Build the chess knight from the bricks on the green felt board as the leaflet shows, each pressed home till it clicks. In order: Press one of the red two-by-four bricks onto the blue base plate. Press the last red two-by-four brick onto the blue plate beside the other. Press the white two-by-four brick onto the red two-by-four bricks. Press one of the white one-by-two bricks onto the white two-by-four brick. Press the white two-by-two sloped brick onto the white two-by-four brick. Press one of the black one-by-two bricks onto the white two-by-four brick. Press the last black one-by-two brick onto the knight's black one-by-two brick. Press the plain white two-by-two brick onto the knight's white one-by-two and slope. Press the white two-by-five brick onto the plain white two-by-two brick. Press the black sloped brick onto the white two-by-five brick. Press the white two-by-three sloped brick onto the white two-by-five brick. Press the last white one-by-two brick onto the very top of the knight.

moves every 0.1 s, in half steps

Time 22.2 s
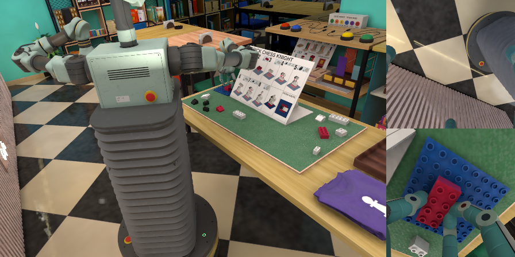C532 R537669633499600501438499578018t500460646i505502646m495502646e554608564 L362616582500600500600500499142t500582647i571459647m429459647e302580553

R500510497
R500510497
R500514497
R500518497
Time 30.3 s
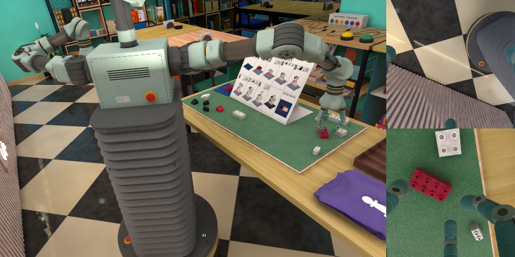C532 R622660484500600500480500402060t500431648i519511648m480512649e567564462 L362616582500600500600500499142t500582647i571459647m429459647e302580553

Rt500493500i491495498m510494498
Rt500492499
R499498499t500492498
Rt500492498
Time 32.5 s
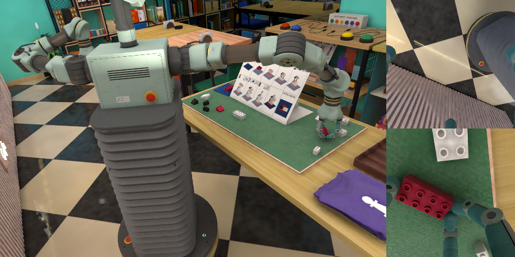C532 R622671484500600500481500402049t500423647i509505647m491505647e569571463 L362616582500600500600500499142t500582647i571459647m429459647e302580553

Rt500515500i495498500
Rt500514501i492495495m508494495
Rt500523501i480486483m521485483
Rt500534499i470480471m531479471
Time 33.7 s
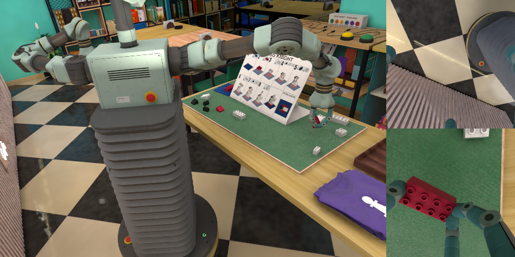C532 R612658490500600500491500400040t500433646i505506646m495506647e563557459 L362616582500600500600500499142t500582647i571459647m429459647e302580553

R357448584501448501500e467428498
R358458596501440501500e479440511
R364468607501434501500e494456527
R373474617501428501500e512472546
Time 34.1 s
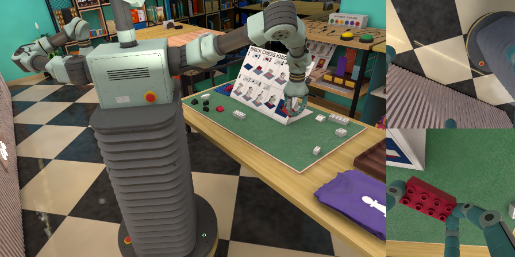C532 R590651504501600500521500402040t500433646i505506646m495506647e559547460 L362616582500600500600500499142t500582647i571459647m429459647e302580553

R384482630501422501500e530488565
R396486640500418503500e546504584
R406492647500414503500e556522599
R413496651501412501500e560538613
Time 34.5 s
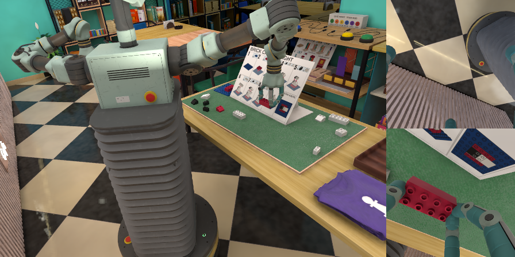C532 R573648526500600500560500420040t500433646i505506646m495506647e565546471 L362616582500600500600500499142t500582647i571459647m429459647e302580553

R418498655501412501500e563554618
R419498656501410501500e561572627
R419498656501410501500e558594630
R419498656501412501500
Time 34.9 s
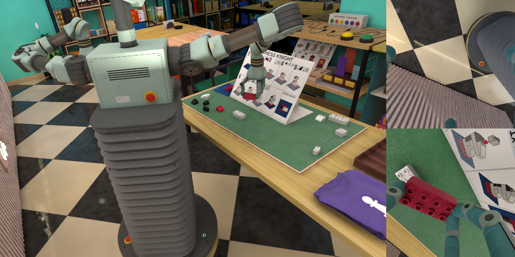C532 R561648550500600499591500457040t500433646i505506646m495506647e575555491 L362616582500600500600500499142t500582647i571459647m429459647e302580553

R425498650503416500500
R431498637503424500500
R437498624503434500500e507716621
R437498624501438501500e483712633
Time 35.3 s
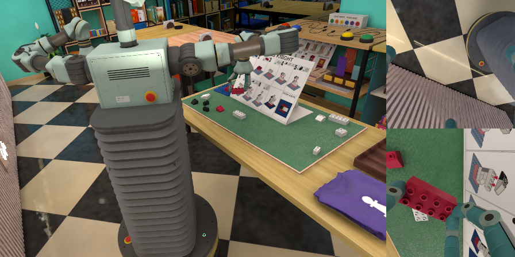C532 R550649573500600500600500500040t500433646i505506646m495506647e580581510 L362616582500600500600500499142t500582647i571459647m429459647e302580553

R432496630501438501500e459674654
R424496642500436500500e443618672
R423496652500436500500e435560675
R432498660500438500500e430516668
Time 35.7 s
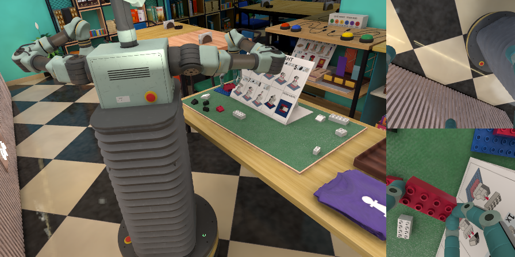C532 R540649594499600500595501533040t500433646i505506646m495506647e573604534 L362616582500600500600500499142t500582647i571459647m429459647e302580553

R447502664501444499500e426490657
R469510666501454499500e424476642
R498520664501464499500e421470630
R523534655503476500500e422476610
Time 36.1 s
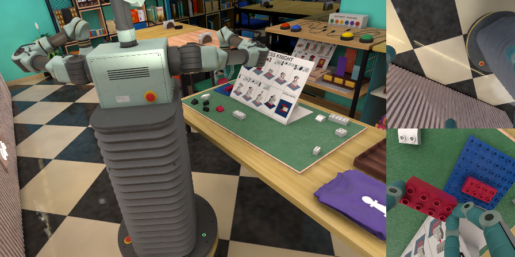C532 R533651620499600498582502557040t500433646i505506646m495506647e562602557 L361616582500600500600500499142t500582647i571459647m429459647e302580553

R539550637503486500500e422486596
R540562605e430498575
R532568569
R522564538
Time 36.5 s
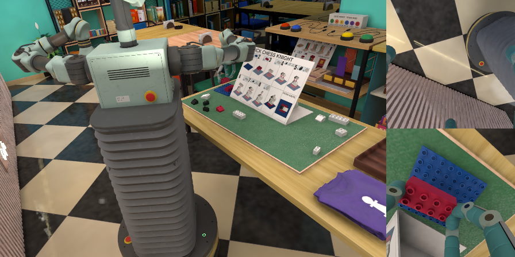C532 R539660639499600499578501562040t500433646i505506646m495506647e551600570 L361616582500600500600500499142t500582647i571459647m429459647e302580553

R512554516
R506538505
hold
R499508499
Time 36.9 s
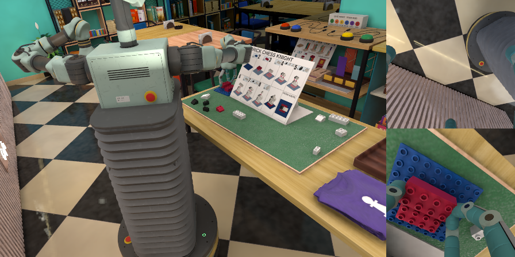C532 R540667642499600499579501562040t500433646i505506646m495506647e548603572 L362616582500600500600500499142t500582647i571459647m429459647e302580553

R498502496501500499500
hold
R500498497
hold
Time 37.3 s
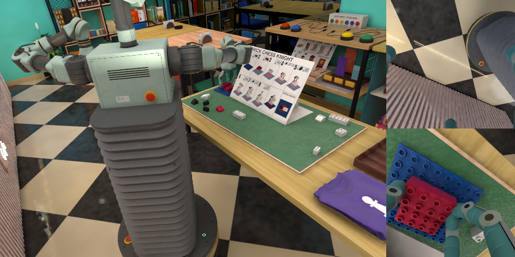C532 R540668642500600500579500562040t500433646i505506646m495506647e549604572 L361616582500600500600500499142t500582647i571459647m429459647e302580553

R501498496
R503498494501500499500
R505498491503498497500
R507500490
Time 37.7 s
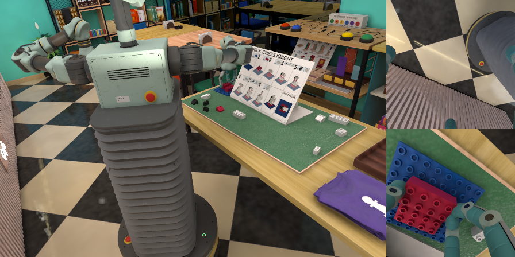C532 R541668641501600500578499562040t500433646i505506646m495506647e549604571 L361616582500600500600500499142t500582647i571459647m429459647e302580553

R505498491501498496500
hold
Ri471480472m531481471
hold
hold
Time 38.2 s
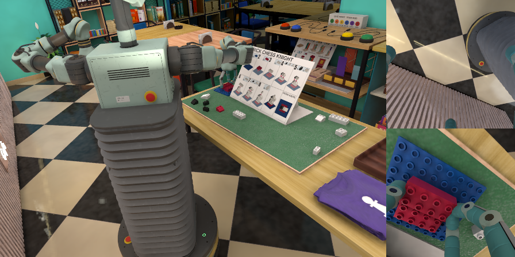C532 R541668641503600501578498563040t500433646i505506646m495506647e550604570 L362616582500600500600500499142t500582647i571459647m429459647e302580553

R500498497m530480471
hold
R500502497
R500504497
R500508497
R500508497
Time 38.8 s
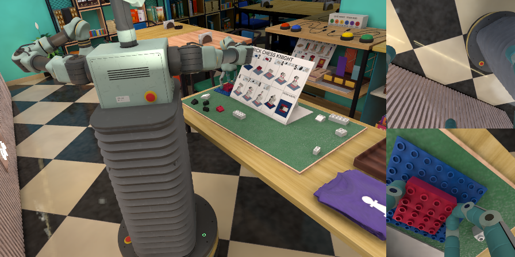C532 R541669641502600501578498563040t500433646i505506646m495506647e550604570 L362616582500600500600500499142t500582647i571459647m429459647e302580553

R500510497
R500512497
R500516497t500536498i472479472m531481471
R500520497
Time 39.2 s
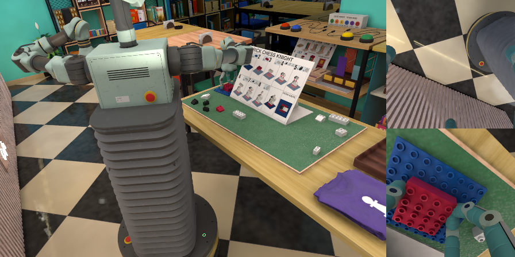C532 R541669641502600501578498563040t500433646i505506646m495506647e550604570 L361616582500600500600500499142t500582647i571459647m429459647e302580553

R500522497
R500526497501500499500m529480472
R500528497
R501530496
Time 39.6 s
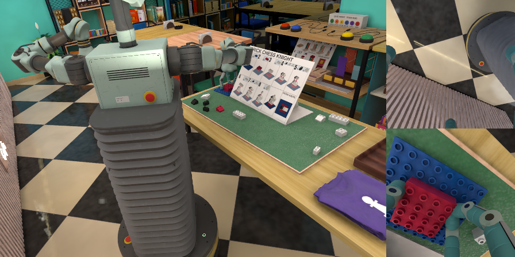C532 R541670641502600501578498562039t500433645i505506646m495505646e549605571 L361616582500600500600500499142t500582647i571459647m429459647e302580553

R501532496i471481473
R498534496
R498538496
hold
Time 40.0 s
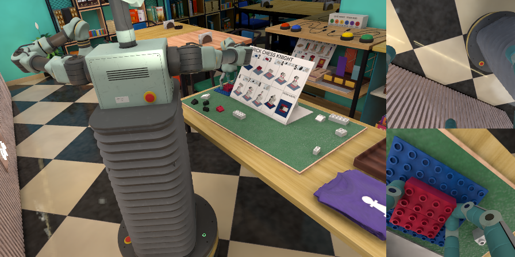C532 R541671641501600501578498563039t500432645i505505645m495505646e549605571 L361616581500600500600500499142t500582647i571459647m429459647e302580553

hold
hold
R498518496i472481474
R498502496
R498498496
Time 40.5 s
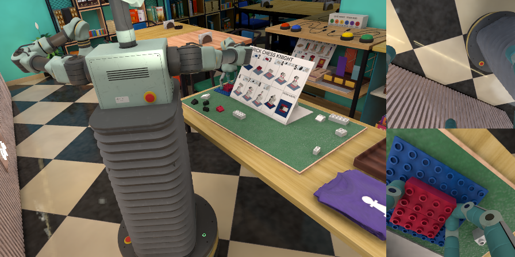C532 R541670641501600501578499563039t500432645i505506645m495505646e549605571 L361616582500600500600500499142t500582647i571459647m429459647e302580553

hold
hold
R498500496
hold
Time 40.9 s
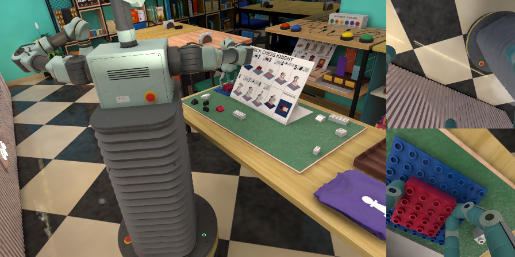C532 R541670641502600501578498563039t500432645i505506646m495506646e550605570 L362616582500600500600500499142t500582647i571459647m429459647e302580553

hold
R500500497t500527501i477485482m524484481
Rt500509501i492494495m509494495
R500498497t500499500i501500500m499500500
R500496497t500498500i501501500m498501500
R500486497t500497500i502501499m498501499
R497470495t500497499i503501499m497501499
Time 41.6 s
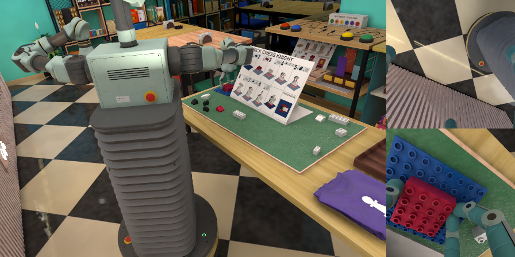C532 R541670641502600501578497563046t500429645i507508646m492507647e550604570 L361616582500600500600500499142t500582647i571459647m429459647e302580553

R484446488t500494500i518508500m483508500
R465428479t500489501i532516501m468516501
R431426460t500492502i543523501m458523501
R402434442t500497502i540522500m460522500e515486489
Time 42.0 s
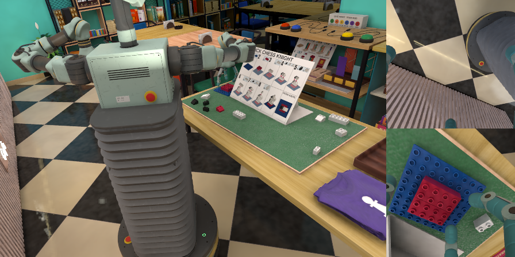C532 R538662639502600502578497563084t500419645i529518647m471518648e553600569 L362616582500600500600500499142t500582647i571459647m429459647e302580553

R384450420t500498501i531517499m469517499
R384466402t500498500
R414480377499502501500
R450490355499504501500m497501499
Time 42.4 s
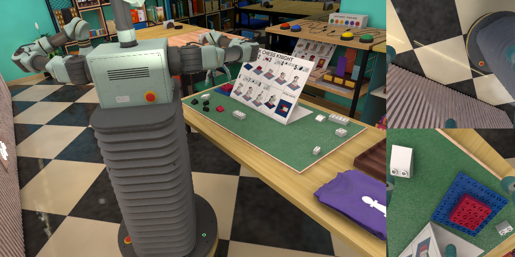C532 R520655625503600502578497563142t500416647i566539647m434539647e557600565 L361616582500600500600500499142t500582647i571459647m429459647e302580553

R496498340499506501500t500501500
R529504333497508503500t500502500
R556506333497510503500
R570510332497512503500
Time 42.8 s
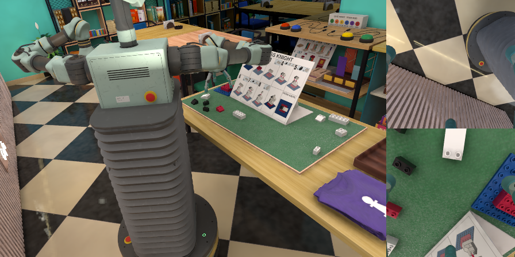C532 R521655600502600501580497560142t500418647i567539647m433539647e568600548 L362616582500600500600500499142t500582647i571459647m429459647e302580553

R576508334497512503500
R577510336497512503500
R578508339499510501500t500501500
R576510343499508501500t500503500
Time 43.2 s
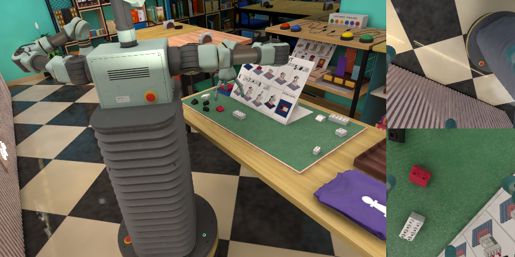C532 R533657575501600501584499554142t500419647i567539647m432539647e579592521 L362616582500600500600500499142t500582647i571459647m429459647e302580553

R572510360499506501500t500503500
R564510380
R549508412t500501500
R536506439
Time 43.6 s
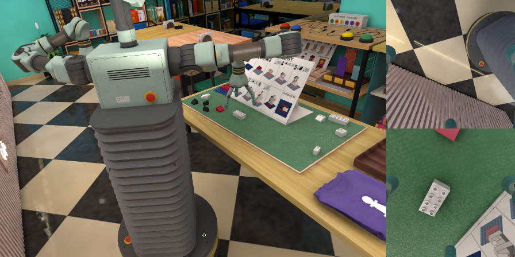C532 R544659555500600500585499552140t500422647i567539647m432539647e580577499 L362616582500600500600500499142t500582647i571459647m429459647e302580553

R521504465
hold
hold
hold
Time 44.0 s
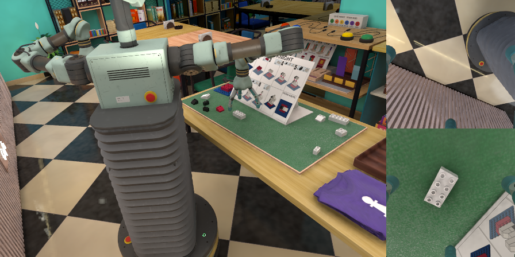C532 R547660551500600500585500552140t500422647i567539647m432539647e579573495 L362616582500600500600500499142t500582647i571459647m429459647e302580553

hold
Rt500504500i496498500m504498500
Rt500510503i486491504m515492504
Rt500511502i483490504m517490504
Rt500509502i483490503m517490503
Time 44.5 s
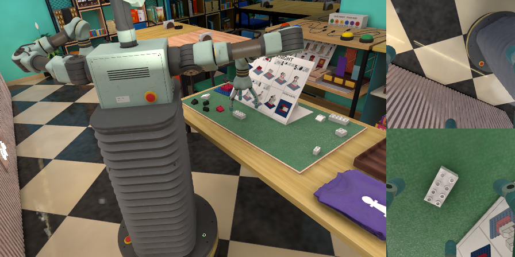C532 R547660551500600500585500552116t500431649i556532650m444532650e579573495 L362616582500600500600500499142t500582647i571459647m429459647e302580553

Rt500506500i483490501m517490501
Rt500506500i483490500m517490500
Rt500506499i483490499m517491499
Rt500506499i485491499m515492499
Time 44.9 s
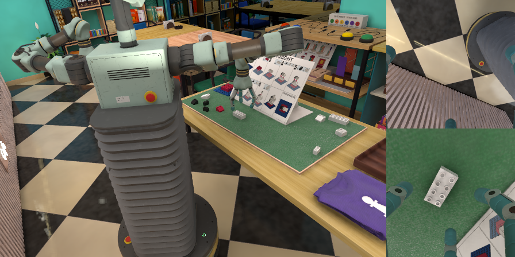C532 R547660551500600500585500552079t500440649i535520651m465520651e579573495 L362616582500600500600500499142t500582647i571459647m429459647e302580553

Rt500508498i486492498m513492498
Rt500508498i487493498m512493498
Ri487493498m512493498
Ri489494498m511494498
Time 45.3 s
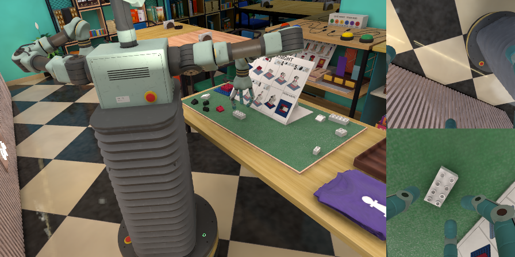C532 R547660551500600500585500552051t500448647i521512649m478513649e579573495 L362616582500600500600500499142t500582647i571459647m429459647e302580553

Ri493496498m508495498
hold
R499498499
R497510500
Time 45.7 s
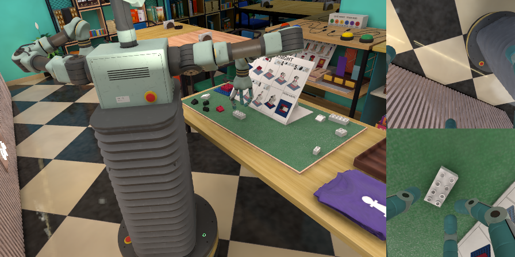C532 R547660551500600500585500552037t500450646i512507647m488507647e579573495 L362616582500600500600500499142t500582647i571459647m429459647e302580553

R496524502
R496540502
R496552502500498500500
R496552499
